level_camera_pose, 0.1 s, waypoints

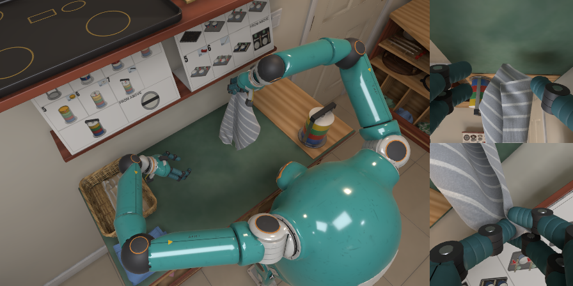R 64 699 693, -31 82 49, -94 -33 -4, 0, tips 0 5 142, 12 14 143, -12 9 148. L -152 933 528, 59 71 39, -54 -1 84, 53, tips 0 36 145, 12 -35 147, -12 -35 147. Base. Camera 1148, -2 83 56, 100 3 0
R516675423469582549406467496000t500500500i500500500m500500500 L462733382559571539446499584053t500500500i500500500m500500500 B500500500

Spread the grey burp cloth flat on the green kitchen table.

R516675423469582549406468495000t500522484i500486494m500472484 L462733382559571538446499584053t500501500i500499500
